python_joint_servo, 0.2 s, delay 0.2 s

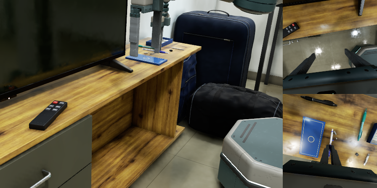R joints 81 2 -94 67 83 -83 -120, 661 74 33, 0 0 -100, 11 -99 0, 9. L joints 48 86 -41 105 89 -98 18, 457 598 177, 0 0 -100, 0 -100 0, 128. Torso joints 445. Base. Camera -54 1576 453, 43 -82 -37, -87 -48 6
right.servo_j([1.412, 0.032, -1.636, 1.177, 1.446, -1.441, -2.097])
right.gripper.move(0.009)
left.servo_j([0.844, 1.498, -0.715, 1.826, 1.556, -1.709, 0.306])
left.gripper.move(0.128)
torso.move(0.445)
base.move(0.000, 0.000, 0.000)

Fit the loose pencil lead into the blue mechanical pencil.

right.servo_j([1.422, 0.294, -1.645, 1.669, 1.413, -1.464, -1.612])
right.gripper.move(0.000)
